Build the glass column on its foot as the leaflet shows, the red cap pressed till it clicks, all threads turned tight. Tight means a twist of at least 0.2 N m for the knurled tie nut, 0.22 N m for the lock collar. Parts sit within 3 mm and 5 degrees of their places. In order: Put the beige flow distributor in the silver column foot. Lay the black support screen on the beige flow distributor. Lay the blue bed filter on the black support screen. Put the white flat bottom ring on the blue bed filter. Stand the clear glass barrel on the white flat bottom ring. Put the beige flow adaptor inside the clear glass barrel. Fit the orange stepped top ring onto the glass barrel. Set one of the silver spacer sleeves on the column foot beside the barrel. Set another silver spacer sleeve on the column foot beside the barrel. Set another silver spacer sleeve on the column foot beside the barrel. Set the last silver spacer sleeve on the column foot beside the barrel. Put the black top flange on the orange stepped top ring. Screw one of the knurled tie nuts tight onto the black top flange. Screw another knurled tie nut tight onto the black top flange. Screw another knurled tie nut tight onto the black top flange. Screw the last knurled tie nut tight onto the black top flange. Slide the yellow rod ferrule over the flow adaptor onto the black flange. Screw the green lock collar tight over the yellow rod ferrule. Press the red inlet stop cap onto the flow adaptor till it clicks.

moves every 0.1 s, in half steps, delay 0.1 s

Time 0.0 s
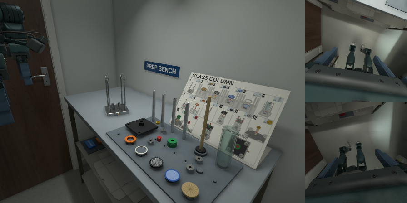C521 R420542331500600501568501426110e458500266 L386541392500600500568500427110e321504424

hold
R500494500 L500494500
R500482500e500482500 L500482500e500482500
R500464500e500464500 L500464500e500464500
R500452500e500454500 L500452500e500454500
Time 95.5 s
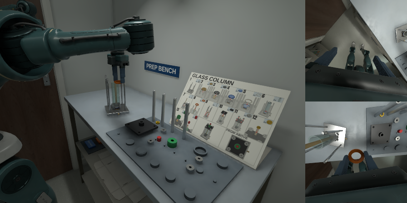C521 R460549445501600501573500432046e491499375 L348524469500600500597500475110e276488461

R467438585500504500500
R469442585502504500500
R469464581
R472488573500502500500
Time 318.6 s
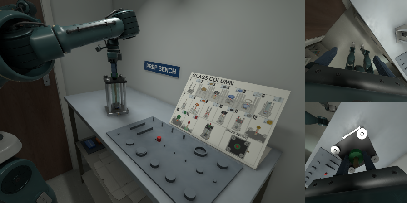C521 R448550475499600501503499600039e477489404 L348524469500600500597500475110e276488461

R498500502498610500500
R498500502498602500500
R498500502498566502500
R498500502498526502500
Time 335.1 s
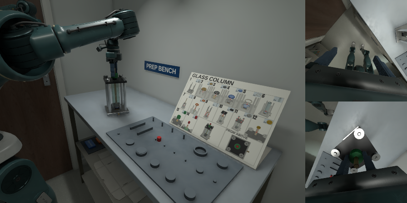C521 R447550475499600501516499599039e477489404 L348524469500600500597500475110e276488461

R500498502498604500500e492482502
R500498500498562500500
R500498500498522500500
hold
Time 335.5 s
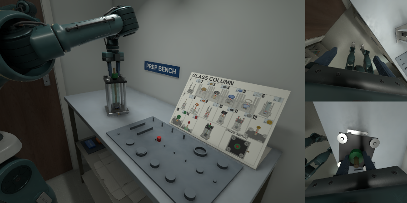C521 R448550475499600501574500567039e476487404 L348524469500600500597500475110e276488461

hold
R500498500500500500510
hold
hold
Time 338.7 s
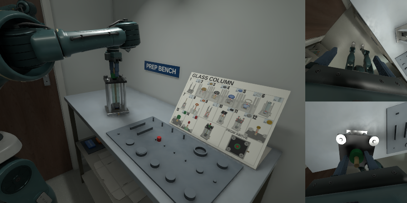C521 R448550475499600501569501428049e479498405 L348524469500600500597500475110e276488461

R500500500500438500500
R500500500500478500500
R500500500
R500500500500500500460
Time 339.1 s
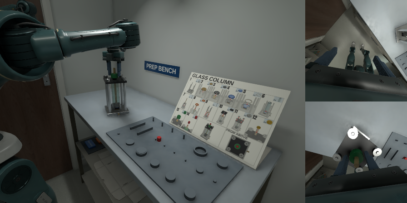C521 R448550475500600501595501468049e479498405 L348524469500600500597500475110e276488461

R500500500500500500460
R500500500500500500460
R500500500500500500490
R500500500500510500490
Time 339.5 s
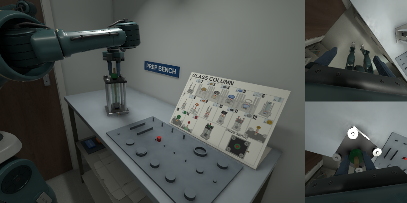C521 R448550475500600501595501468039e479498405 L348524469500600500597500475110e276488461

R500500500500550500490
R500500500500590500500
R498500500500608500500
R498500500500610500500e498490500
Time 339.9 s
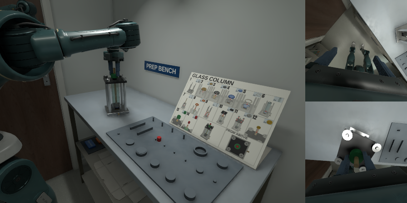C521 R448550475500600501579501439039e479498405 L348524469500600500597500475110e276488461

R498500500500610500500
R498500500500610500500
R498500500500612500500
R498500502500612500500
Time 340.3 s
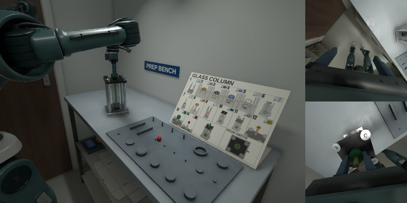C521 R448550475499600501511501401039e479496405 L348524469500600500597500475110e276488461

R498500502500610500500e496486502
R498500502500610500500
R498500502500610500500
R498500504500612500500
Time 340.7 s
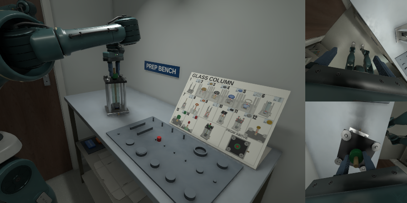C521 R448550474500600501436500423039e478494405 L348524469500600500597500475110e276488461

R498500504500610500500
R498500504500610500500
R498500504500612500500e496486500
R500498504500612500500
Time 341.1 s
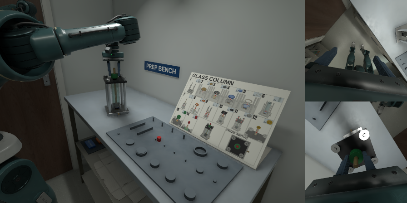C521 R448550474500600501400500493039e478494405 L348524469500600500597500475110e276488461

R500498504500612500500
R500498504500610500500
R500498504500610500500
R500498504500604500500
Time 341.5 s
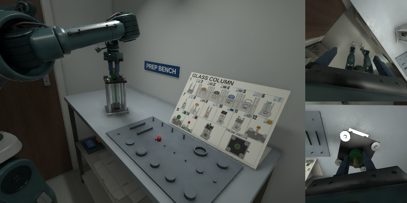C521 R447550474499600500426499567039e478492405 L348524469500600500597500475110e276488461

R502498504500578500500
R502498502500550500500
R502498502500538498500
R502498502500532498500e496490502
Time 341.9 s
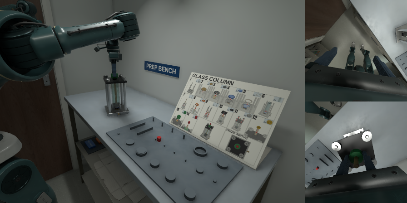C521 R447550475499600501474499597039e478491404 L348524469500600500597500475110e276488461

R502498502500520500500
R500498502500510500500
hold
R500498502
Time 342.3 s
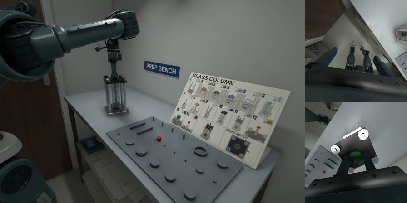C521 R448550475499600501488499599039e477490404 L348524469500600500597500475110e276488461

R500500500500500500500
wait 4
R500500500500508500500
R500500500500514500500
R500500500500514500500
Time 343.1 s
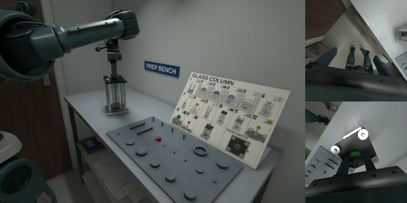C521 R448550475499600501490499600039e477490404 L348524469500600500597500475110e276488461

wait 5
R500502500
hold
hold
R500502500500502500514
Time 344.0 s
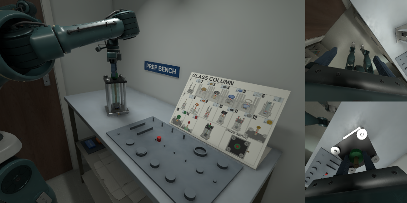C521 R447550475499600501494499600039e477490404 L348524469500600500597500475110e276488461

hold
hold
R500500500500502500500
R500494500
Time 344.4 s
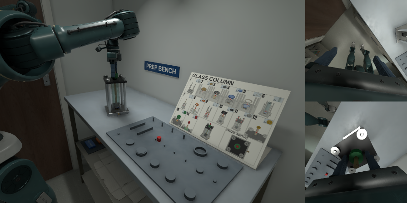C521 R448550475499600501494499600053e477490404 L348524469500600500597500475110e276488461

R500482500
R500460500
R500436500
R512430486
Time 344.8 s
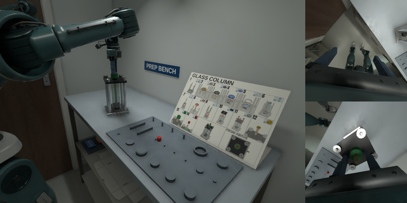C521 R448544475499600501495499600053e477488404 L348524469500600500597500475110e276488461

R531442461500502500500
R550476436500502500487
R562512424500504500500
R565540420
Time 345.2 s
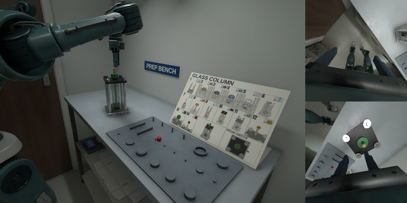C521 R455535465500600501496499600043e481486396 L348524469500600500597500475110e276488461

R561556422498504500500
R560564424498504500500
R560566424500504500500
R560564424500504500500
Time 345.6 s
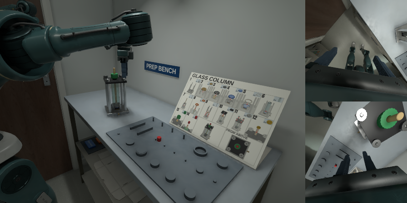C521 R468547449500600501499499600040e489494378 L348524469500600499597500475110e276488461

R560564424
R560564426498504500500
R560564426
R560564424500504498500
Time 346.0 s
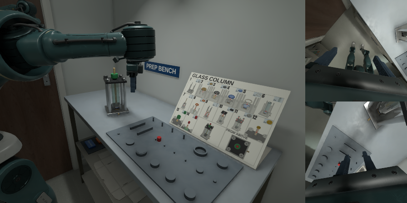C521 R482561433499600501502499600040e492504360 L348524469500600499597500475110e276488461

R560564426
R560564424500504500500
R560564424500504500500e478534433
R560564426500504500500
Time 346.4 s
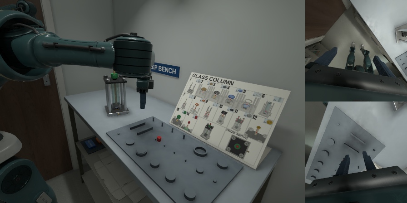C521 R494574417500600501505499600040e490511343 L348524469500600499597500475110e276488461

R560564428500504500500
R556560428
R550552436500504498500
R538540453
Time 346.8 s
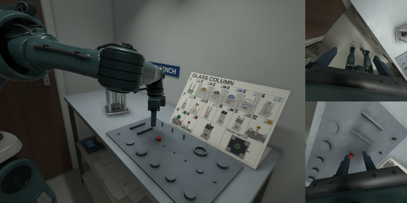C521 R507587402500600501507499600040e486516331 L348524469500600500597500475110e276488461

R525528467
R513516482
hold
R502500500
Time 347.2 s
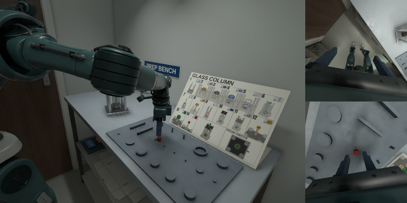C521 R512593395501600501508499600040e484517327 L348524469500600500597500475110e276488461

hold
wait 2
R500510500
R502522500
R502532500
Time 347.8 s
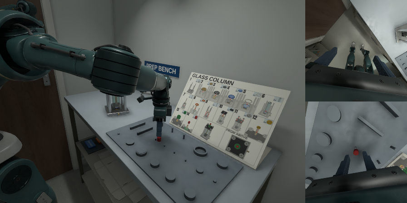C521 R512594395501600501508499600040e484517328 L348524469500600500597500475110e276488461

R500536500e511484518
R500534500e511482520
R500526500
R500514500
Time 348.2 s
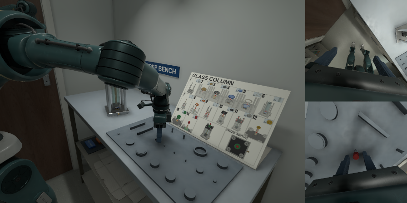C521 R512601396501600501508499600040e486514331 L348524469500600500597500475110e276488461

hold
hold
R500500500500502500460
hold
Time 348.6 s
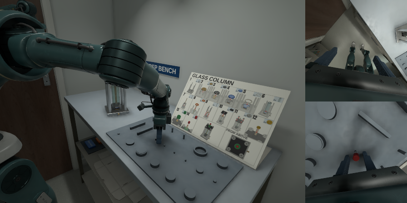C521 R512602396501600501508499600039e486514332 L348524469500600500597500475110e276488461

hold
hold
hold
hold
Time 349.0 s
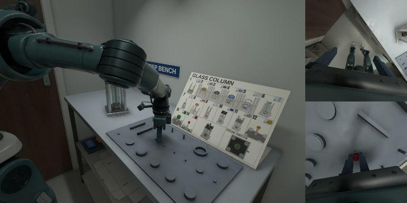C521 R512602396501600501509499600018e486514332 L348524469500600500597500475110e276488461

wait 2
R500488500
R500476500
R494454506
R487438516
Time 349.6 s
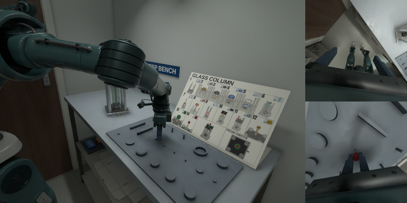C521 R512599396501600501509499600018e486514331 L348524469500600500597500475110e276488461

R471432537
R454434560
R444440572
R442442574498502500500
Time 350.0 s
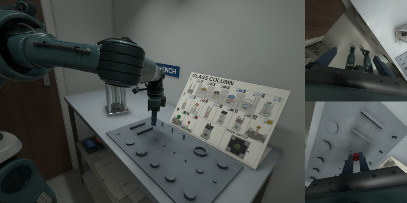C521 R504585405501600501509499600018e486514331 L348524469500600500597500475110e276488461

R442442574
R442442574500502500500
R442444572
R440444574
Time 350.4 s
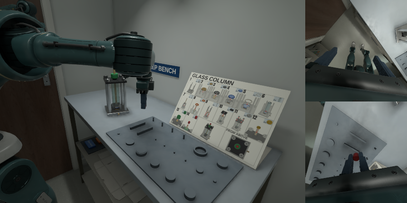C521 R492572421501600500510499599018e490511343 L348524469500600500597500475110e276488461

R442444574500502502500
R442442574
R442442572e501464580
R442442574500502500500
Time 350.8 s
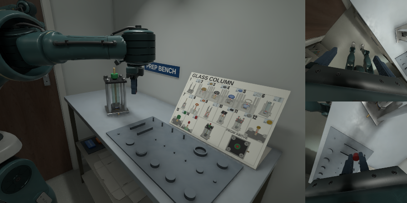C521 R479560436500600500511500599018e492506359 L348524469500600500597500475110e276488461

R442442574
R442444574
R442444572502502500500
R442442574
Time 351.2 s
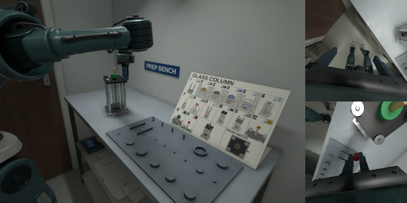C521 R467548452500600500512500599018e490498377 L348524469500600500597500475110e276488461

R442442572
R442444572e459458577
R448462568500502500500
R454480560
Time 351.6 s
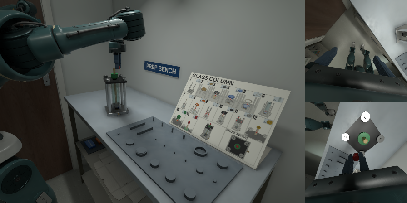C521 R454536467500600501513499599018e483490394 L348524469500600500597500475110e276488461

R467498541
R481506525
R492506512
hold
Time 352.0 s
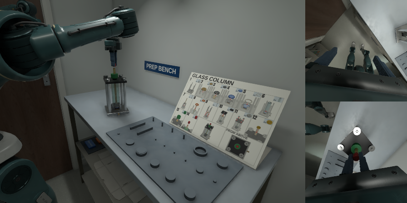C521 R448536475500600500514500599018e477488404 L348524469500600500597500475110e276488461

hold
hold
R500504498
R500508498
R502510498
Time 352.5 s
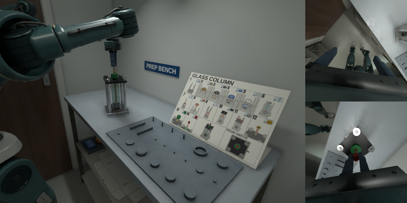C521 R448536475500600501514499599018e477488405 L348524469500600500597500475110e276488461

R502510500
R500510500
R498510500
R500510500
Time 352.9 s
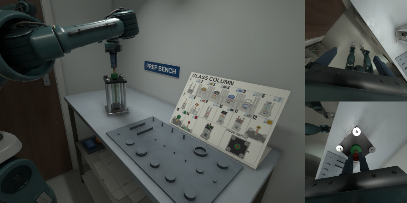C521 R448538475500600501514499599018e477489404 L348524469500600500597500475110e276488461

R500510500
hold
R500502500
hold
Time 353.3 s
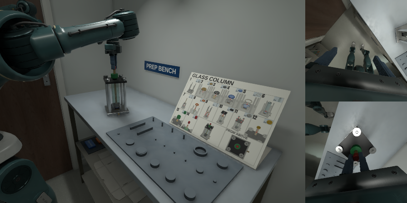C521 R448540475500600501514499599018e477490405 L348524469500600500597500475110e276488461

hold
R500500500500500500510
hold
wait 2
R500496500
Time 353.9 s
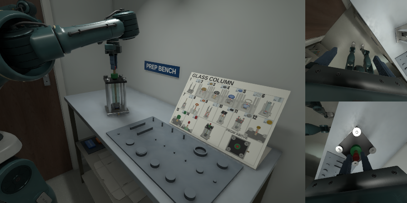C521 R448540475500600501514499599028e477490404 L348524469500600500597500475110e276488461

R500486500
R500478500
R500474500
R500480500
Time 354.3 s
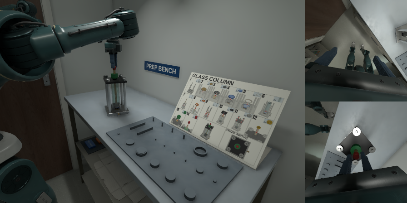C521 R448537475500600501514499599028e477489404 L348524469500600500597500475110e276488461

hold
hold
R500500500500500500472
hold
